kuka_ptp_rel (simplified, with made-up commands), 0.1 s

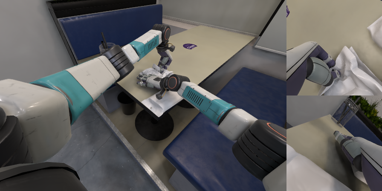R joints 70 -10 -86 51 90 -28 -30, 542 317 200, 8 32 -94, 23 92 33, 27, tips 56 104 75, 27 141 91, 4 151 96, -18 141 94, -40 119 82. L joints 74 26 -43 38 52 -81 -11, 694 318 255, -33 8 -94, -91 22 34, 0, tips 15 -42 122, 21 -54 121, 5 -50 124, -12 -47 120, -28 -50 106. Torso joints 379. Camera 118 48 656, 58 42 -70, 59 -81 0

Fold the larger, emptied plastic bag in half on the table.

R: PTP_REL {A1 0.00, A2 0.03, A3 -0.01, A4 0.05, A5 -0.02, A6 0.01, A7 0.04}
R: GRIP(26.8)
R: SET_ring({ring_x 0.7, ring_y 2.0, ring_z -1.3})
L: PTP_REL {A1 0.19, A2 -0.09, A3 -0.01, A4 -0.28, A5 -0.01, A6 0.00, A7 -0.14}
L: SET_thumb({thumb_x -3.0, thumb_y 27.0, thumb_z 11.0})
L: SET_index({index_x 0.0, index_y -21.0, index_z 6.0})
L: SET_middle({middle_x 0.0, middle_y -18.0, middle_z 3.0})
L: SET_ring({ring_x 0.0, ring_y -13.0, ring_z 1.0})
L: SET_little({little_x -1.0, little_y -11.0, little_z 0.0})
